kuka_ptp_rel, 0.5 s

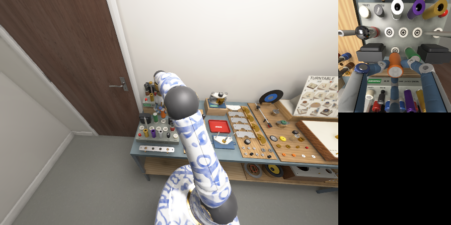R joints -39 37 -21 79 14 66 -44, 544 227 1047, 0 -1 -100, 50 87 -1, 28, tips 0 -20 145, 20 12 146, -19 11 146. Torso joints 591. Base. Head 3 48. Camera 19 156 1613, 67 4 -74, 5 -100 0

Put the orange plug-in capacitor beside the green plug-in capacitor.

PTP_REL {A1 -0.06, A2 0.69, A3 0.37, A4 0.91, A5 0.15, A6 -1.59, A7 0.09}
GRIP(12.8)
